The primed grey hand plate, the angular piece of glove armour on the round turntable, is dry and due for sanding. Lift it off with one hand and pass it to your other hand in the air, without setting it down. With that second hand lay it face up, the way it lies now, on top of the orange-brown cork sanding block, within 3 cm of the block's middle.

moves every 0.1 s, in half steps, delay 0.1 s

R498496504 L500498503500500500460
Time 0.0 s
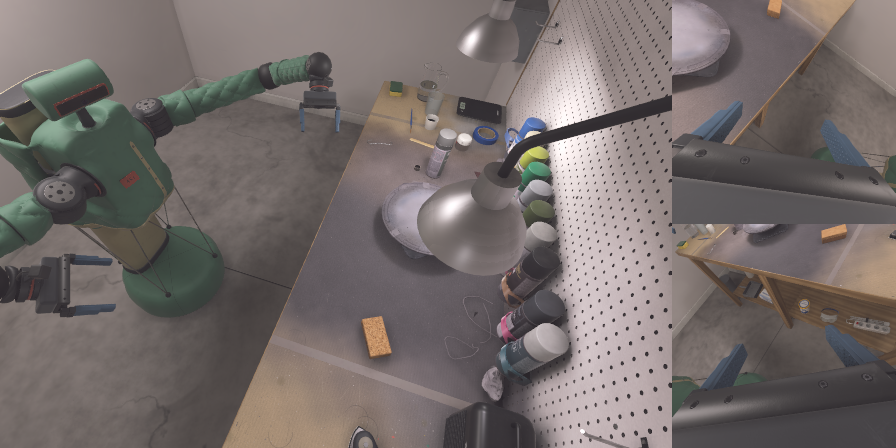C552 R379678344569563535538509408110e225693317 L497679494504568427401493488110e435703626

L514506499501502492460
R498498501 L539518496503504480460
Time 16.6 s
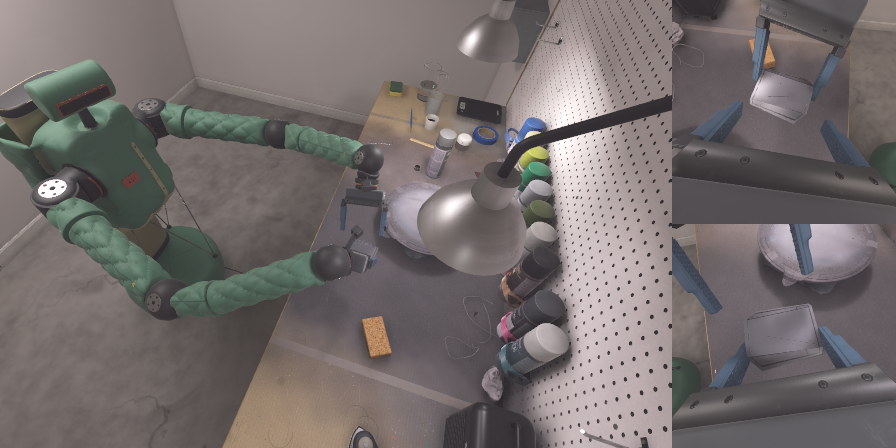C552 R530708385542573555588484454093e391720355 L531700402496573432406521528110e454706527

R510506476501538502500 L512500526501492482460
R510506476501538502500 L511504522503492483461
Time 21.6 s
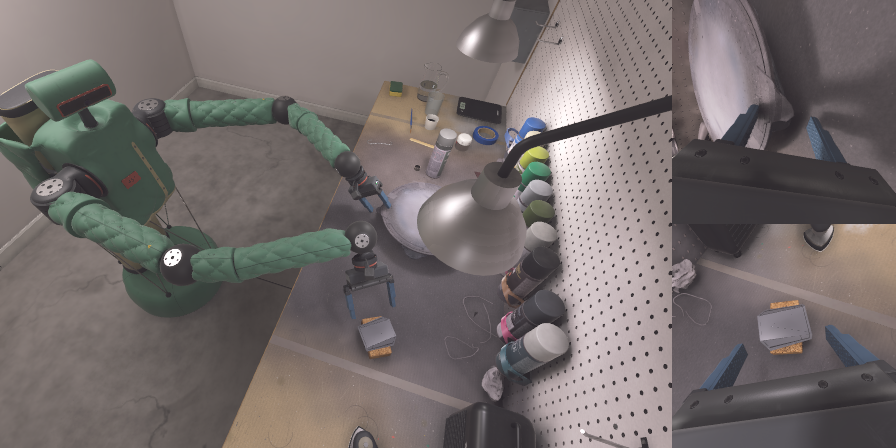C552 R538717347521573435405500469110e402701373 L555730453561576476430565529068e455709573

R487458529 L551502577502510503500
R491470519 L559502568502512503500
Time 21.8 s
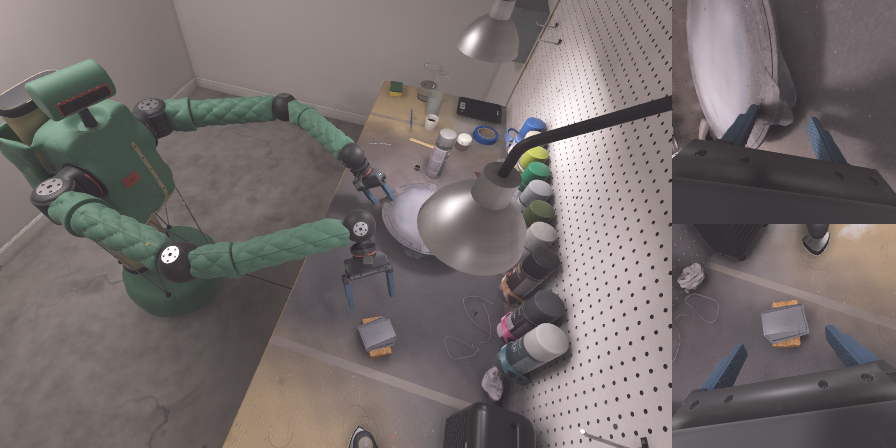C552 R537711351521573435405500469110e402698373 L560730463560576473431566532070e454710579

R495484506 L564502560501512502500
L561502550501510502500
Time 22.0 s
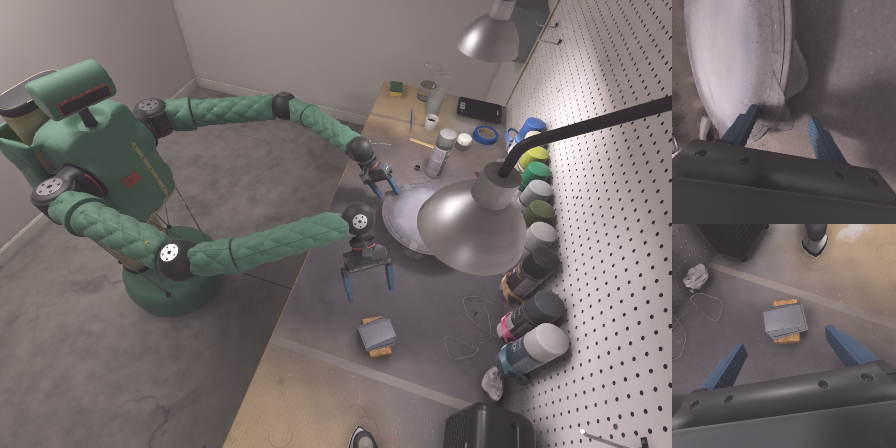C552 R536708354521573435405500469110e402696374 L566730470558576471433565535069e454711581

L552502534501506502500
L534496522501504502500
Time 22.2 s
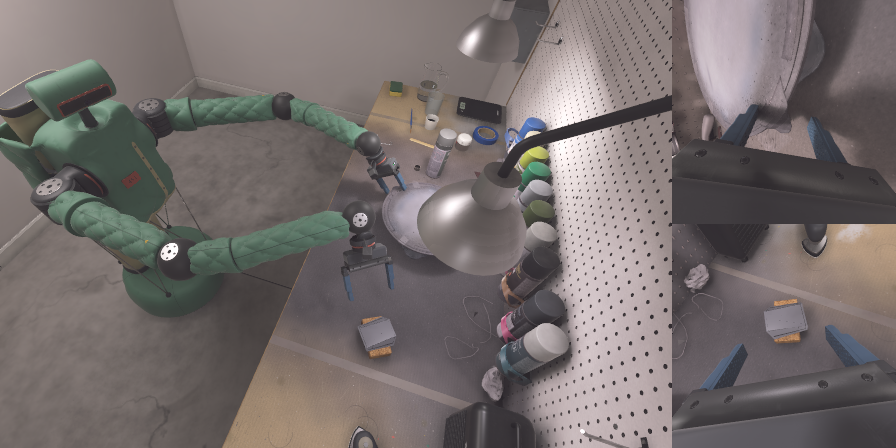C552 R536707354521573435405500469110e402696374 L573730475557576468434565538070e454711581

R494498499 L508484514
L489466513
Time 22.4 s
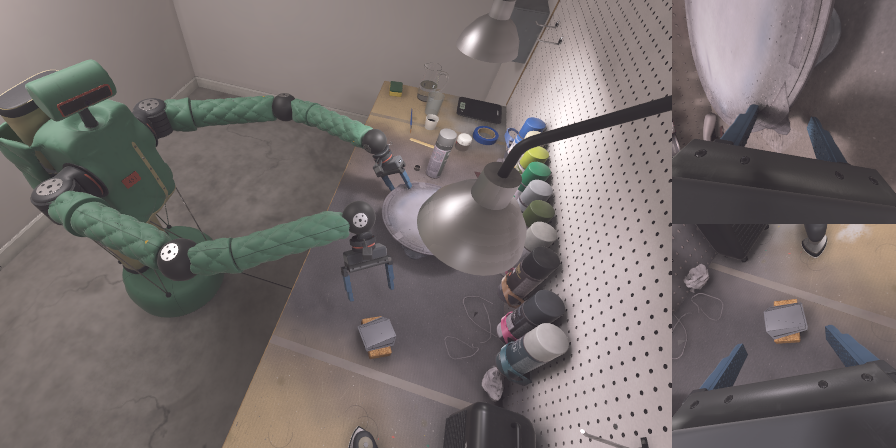C552 R536708354521573435405500469110e402696374 L578730477556576467435565539069e454711579

L477450512
R494494499 L466438515
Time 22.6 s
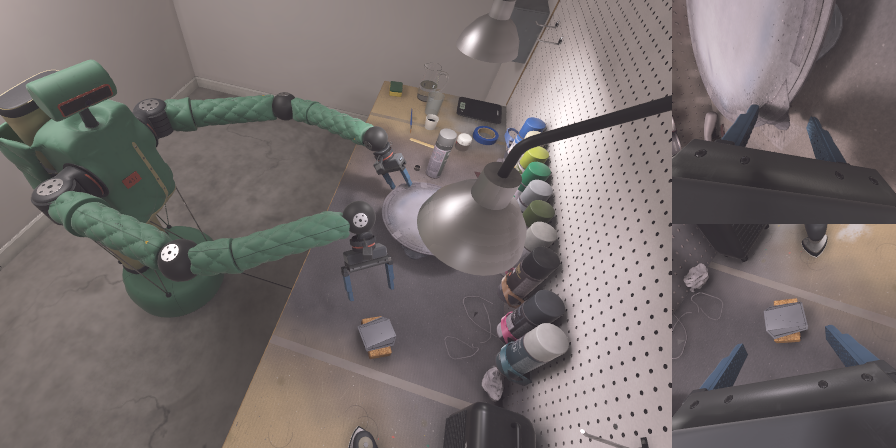C552 R537708354521573435405500469110e401696374 L577728479556576468435564540068e454710581

L460430519
L456428522
